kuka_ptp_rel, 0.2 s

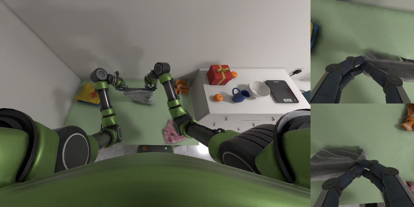R joints -22 21 96 36 -96 122, 550 31 1001, 4 0 -100, -1 -100 0, 0, tips 0 -7 146, 12 4 147, -12 5 147. L joints 14 11 109 45 -109 92, 553 255 1001, 25 1 -97, 4 -100 0, 0, tips 0 7 145, 12 -4 146, -12 -4 147. Torso joints 699. Base. Head 0 64. Camera 96 1 1683, 43 0 -90, 0 -100 0

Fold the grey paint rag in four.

R: PTP_REL {A1 -0.83, A2 -3.50, A3 2.39, A4 -0.83, A5 2.20, A6 -1.18}
L: PTP_REL {A1 0.29, A2 -2.22, A3 0.36, A4 -0.54, A5 0.03, A6 -1.53}
